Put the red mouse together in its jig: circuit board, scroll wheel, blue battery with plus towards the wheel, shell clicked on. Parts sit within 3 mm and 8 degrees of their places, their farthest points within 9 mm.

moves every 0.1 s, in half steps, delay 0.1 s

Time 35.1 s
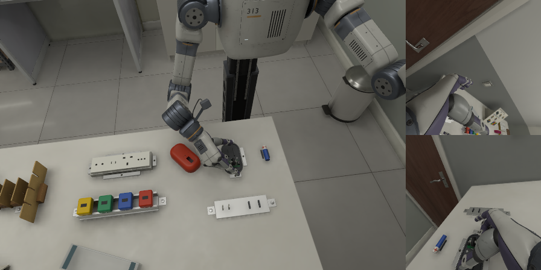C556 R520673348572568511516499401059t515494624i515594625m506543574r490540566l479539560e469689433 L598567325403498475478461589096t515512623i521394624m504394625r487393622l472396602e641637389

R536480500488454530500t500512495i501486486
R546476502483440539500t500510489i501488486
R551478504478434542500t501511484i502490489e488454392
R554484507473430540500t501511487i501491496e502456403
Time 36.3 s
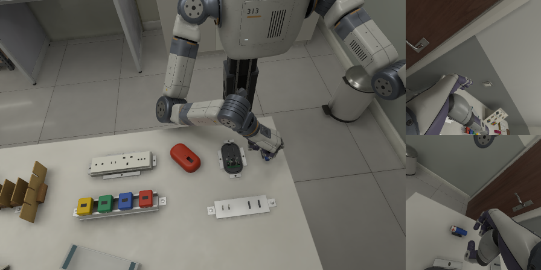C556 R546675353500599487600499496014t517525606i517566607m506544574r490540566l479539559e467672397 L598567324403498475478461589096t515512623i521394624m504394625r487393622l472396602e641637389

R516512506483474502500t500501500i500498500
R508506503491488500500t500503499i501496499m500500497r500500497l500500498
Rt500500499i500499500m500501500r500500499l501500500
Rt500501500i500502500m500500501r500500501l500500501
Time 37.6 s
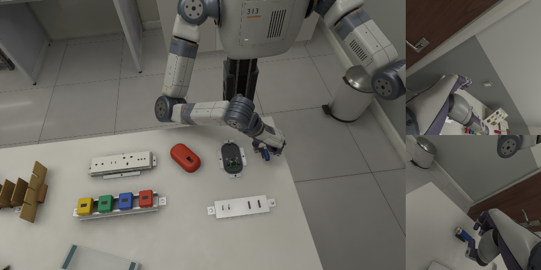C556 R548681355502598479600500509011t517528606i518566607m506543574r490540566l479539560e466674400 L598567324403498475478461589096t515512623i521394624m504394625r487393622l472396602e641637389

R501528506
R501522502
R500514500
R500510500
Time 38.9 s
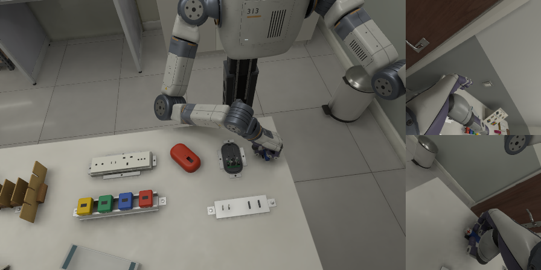C556 R549687356502598479600500509005t517533607i518562608m506543574r490540566l479539560e465676403 L598567324403498475478461589096t515512623i521394624m504394625r487393622l472396602e641637389

Ri501496498m500500497r500500497l501500497
Rt500502499i500496498m500500497r500500497
Rt500502500i500497500m500500497r500500497l501500497
Rt500503500m500500497r500500497
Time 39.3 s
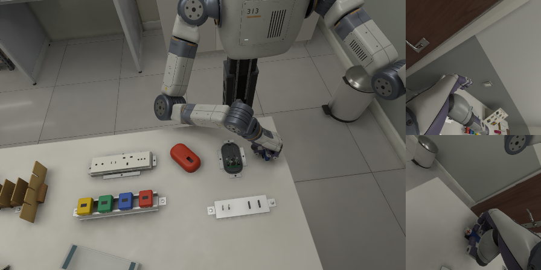C556 R549688356502598479600500509004t518532605i518559607m506543571r490540563l479539557e465676403 L598568324403498475478461589096t515512623i521394624m504394625r487393622l472396602e641637389

Ri501497499m500500497r500500497l500500498
Rt500503499i501496499m500500497r500500497l500501498
Rm500500497r500501498
Rr500501498l500501498
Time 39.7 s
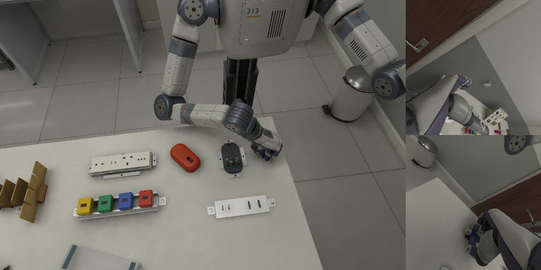C556 R549687356502598479600500509003t518533606i519559608m506543567r491540560l479540554e465676403 L598567324403498475478461589096t515512623i521394624m504394625r487393622l472396602e641637389

Rm500501498
hold
R500496500t500503498r499501499
R500488500e507502497
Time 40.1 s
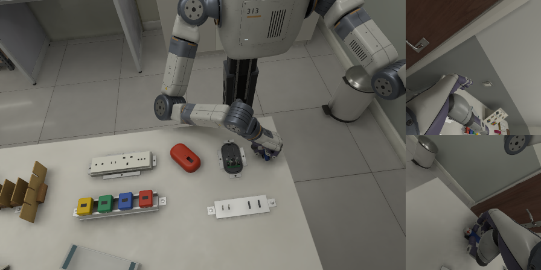C556 R548687357502598479600500509003t518533606i519559608m506544565r490541558l479541552e465676403 L598567324403498475478461589096t515512623i521394624m504394625r487393622l472396602e641637389

R502476499
R500464500
R497456499500508500500
R494456501500520500500
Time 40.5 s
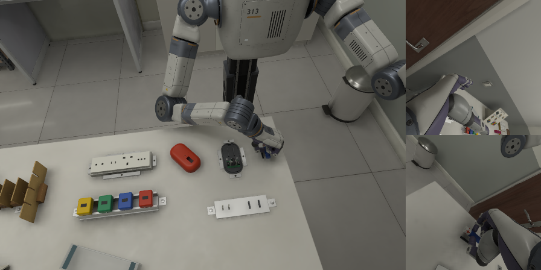C556 R548681356501598479600500507003t518533606i519559608m506544565r490541558l479541552e466675400 L598567324403498475478461589096t515512623i521394624m504394625r487393622l472396602e641637389

R487464502500538500500
R483470502500556500500
R479480503500572500500e514518520
R476484505500584500500e525524524
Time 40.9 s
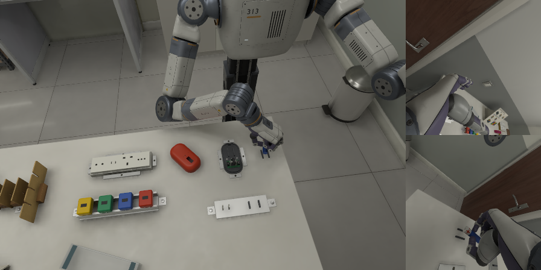C556 R545674357494598480596500471003t518533606i519559608m506544565r490541558l479541552e467676402 L598567324403498475478461589096t515512623i521394624m504394625r487393622l472396602e641637389

R475488503500588500500e534522519
R474492501500588500500e541518511
R474494501500590500500
R474494501499584503500
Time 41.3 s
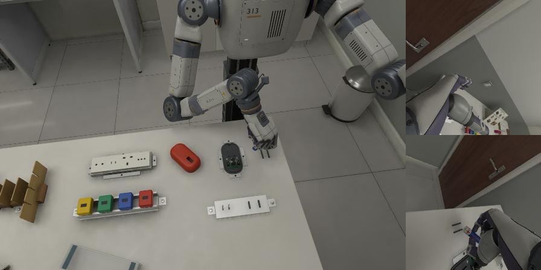C556 R539672358484598487561500421003t518533606i519559608m506544565r490541558l479541552e475680405 L598568324403498475478461589096t515512623i521394624m504394625r487393622l472396602e641637389

R480496501499562503500e528498489
R496494500498536501500e487472460
R504496500498520501500e423410404
R491502500501520502500e402376390
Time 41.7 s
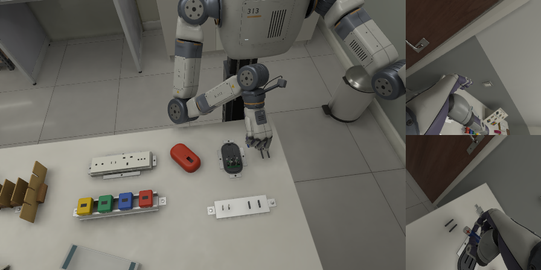C556 R538671358481598491533498406003t518533606i519559608m506544565r490541558l479541552e473673396 L598567325403498475478461589096t515512623i521394624m504394625r487393622l472396602e641637389

R479506499503522501500e429398423
R487504500504520498500e466428452
R495500503502520499500e480428454
R496498502503520501500e485424456
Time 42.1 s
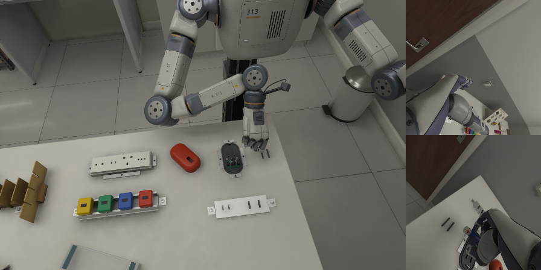C556 R534672358480598495519499402003t518533606i519559608m506544565r490541558l479541552e462655382 L598567324403498475478461589096t515512623i521394624m504394625r487393622l472396602e641637389

R494498501502524499500e489416454
R488500499502536499500e498386445
R481502498502552499500e510364442
R477500498500564500500e525364450
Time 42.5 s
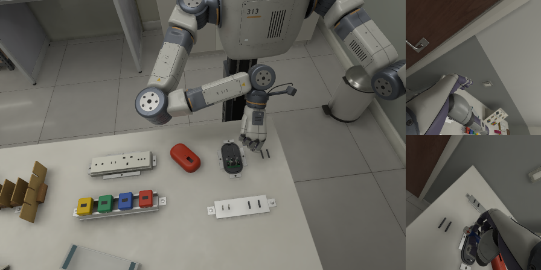C556 R532672358479598501493500400003t518533606i519559608m506544565r490541558l479541552e462632372 L598567324403498475478461589096t515512623i521394624m504394625r487393622l472396602e641637389

R476502501500574500500e537376462
R474502501500584500500e538398473
R470506501500588500500e534424483
R470508501502588499500e527440491 Le500500500
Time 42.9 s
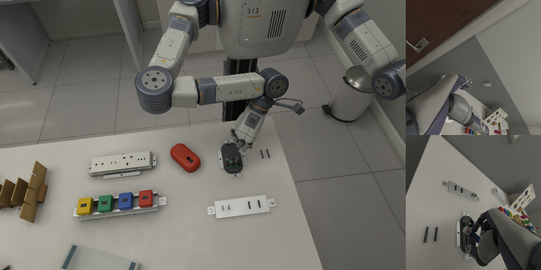C556 R526673359483598512441499420003t518533606i519559608m506544565r490541558l479541552e469611366 L598568325403498475478461589096t515512623i521394624m504394625r487393622l472396602e641637389

R470510501502588499500e524438495
R470512501500586500500t500503499i500495497r500501500l500501500e517440498
R472510502500578500500e514444502
R477508502500566500500e511452504
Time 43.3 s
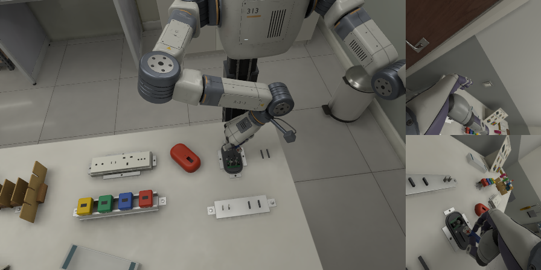C556 R521676360493598519406500467004t518533607i518559608m506544565r490542558l478541552e472599365 L598568324403498475478461589096t515512623i521394624m504394625r487393622l472396602e641637389

R485506501502546499500e511460504
R490504503502526499500e506470504
R496502502500512500500e505484502
hold
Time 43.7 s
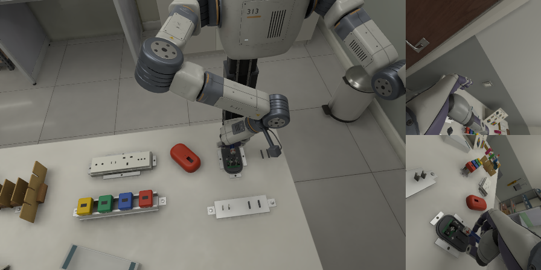C556 R518676360498598520400500490004t518533607i518559608m506544565r490542558l478542552e474593366 L598568324403498475478461589096t515512623i521394624m504394625r487393622l472396602e641637389

R500500500
hold
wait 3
R500504500496500500500
R501510502490502498500
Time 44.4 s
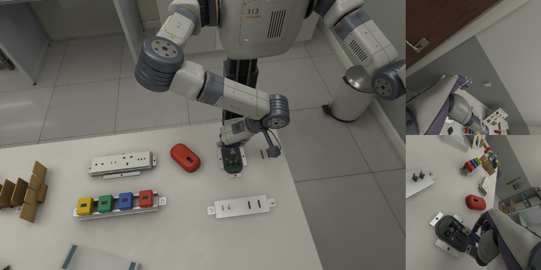C556 R518676360498598520400500490004t518533607i518559608m506544565r490542558l478542552e474593366 L598567324403498475478461589096t515512623i521394624m504394625r487393622l472396602e641637389

R502514504486502498500e510480502
R503516505486500498500e533452504
R514518515488496497500e598390519
R504514509486500498500e655344549
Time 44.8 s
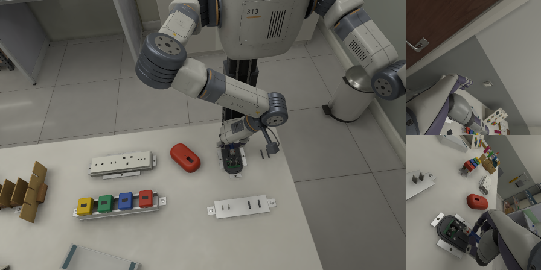C556 R519680360499599511400500490004t518533607i518559608m506544565r490542558l478542552e482582367 L598567324403499475478461589096t515512623i521394624m504394625r487393622l472396602e641637389

R493508495487506500500e629382551
R492510488e559458525
R496518495509502500500e497518490
R493518495521500501500e471542476
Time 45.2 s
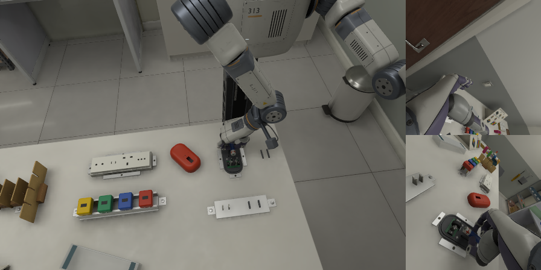C556 R519682360500600504400500492004t518533607i518559608m506544565r490542558l478542552e499569373 L599567325403498475478461590096t515512623i521394624m504394625r487393622l472396602e641637389

R496512495522500500500e465544477
R499506498519500502500e472534483
hold
R504500503503500501500
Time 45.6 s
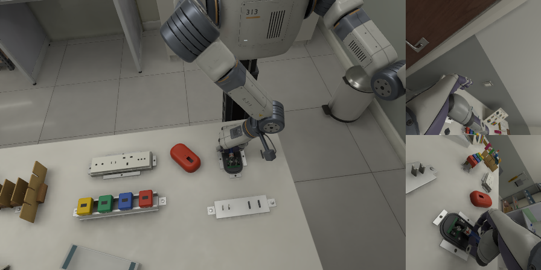C556 R518684360499598518400500492004t518533607i518559608m506544565r490542558l478542552e493576369 L597568324403499475478461589096t515512623i521394624m504394625r487393622l472396602e641637389

hold
hold
hold
hold
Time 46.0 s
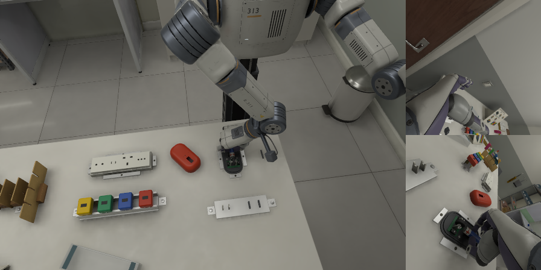C556 R518685360499598519400500492004t518533607i518559608m506544565r490542558l478542552e493576369 L598568324403498475478461589096t515512623i521394624m504394625r487393622l472396602e641637389

Ri501497498
Rt500501499i500499499
Rt500499500i500501500
Rt500497500i500503500
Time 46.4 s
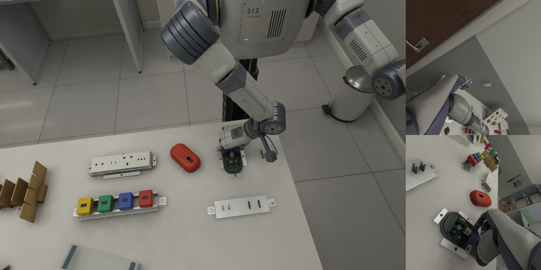C556 R519684360499598518400500492004t518533606i518559607m506544565r490542558l478542552e493576369 L598567325403498475478461589096t515512623i521394624m504394625r487393622l472396602e641637389

hold
Rt500499500i500503500m500499504r500499502l500499502
Rm500500506r500498503l500498505
R500498500m500500506r500497504e493504499
